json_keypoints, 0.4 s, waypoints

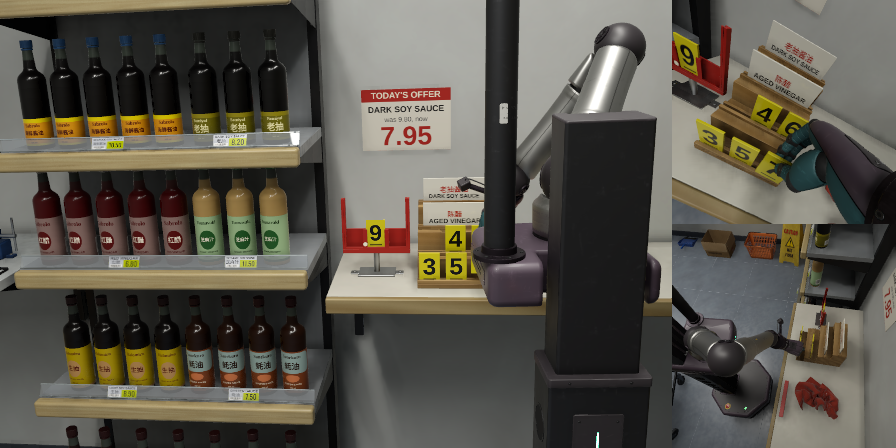R 476 104 112, 6 20 -98, 99 -9 4, 0, tips 15 39 123, 23 53 125, 6 52 125, -10 40 59, -21 39 54. Camera -1272 354 656, 96 6 -26, 5 -100 -4
{"arm": {"points": [469.1, 80.1, 229.4, 466.2, 105.4, 111.7, 486.1, 103.6, 112.5], "thumb": [14.8, 39.4, 123.1], "index": [22.9, 52.8, 124.7], "middle": [5.8, 52.2, 124.6], "ring": [-9.7, 40.0, 59.5], "little": [-20.6, 39.0, 54.3]}}

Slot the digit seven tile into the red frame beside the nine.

{"arm": {"points": [446.9, 159.0, 295.6, 443.9, 184.2, 177.8, 464.0, 182.3, 178.7], "thumb": [23.0, 83.7, 92.7], "index": [18.0, 30.2, 111.6], "middle": [4.1, 29.0, 109.0], "ring": [-9.7, 41.5, 56.6], "little": [-21.0, 40.1, 51.6]}}
